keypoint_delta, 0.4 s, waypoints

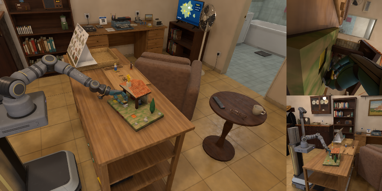R -101 709 920, 62 54 -57, 74 -16 66, 17, tips 11 23 105, 18 51 105, 4 54 106. Base. Camera 752, 2 58 82, 100 -4 0

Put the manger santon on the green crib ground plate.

R498497485515514530492515509t501505499i500498500m500497499 B500500500
